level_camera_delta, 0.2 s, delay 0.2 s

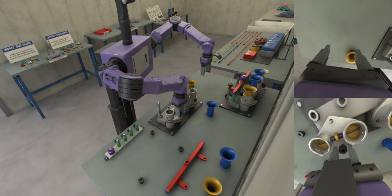R 133 670 747, 0 100 0, 80 0 60, 33. L 394 640 1167, 0 100 0, -67 0 -74, 78. Base. Camera 781, -6 59 81, 100 10 0

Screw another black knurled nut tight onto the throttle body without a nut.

R500503500500524500467 L500500500 B500500500
